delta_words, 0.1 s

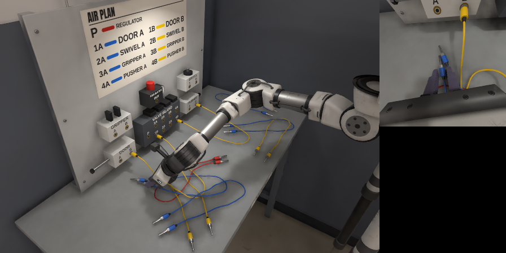R -140 721 681, -60 77 21, 33 0 94, 21. Base. Camera 1576, 0 57 82, 100 0 0

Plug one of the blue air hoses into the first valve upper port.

R left 3 down 5 away 1 tipaway 0
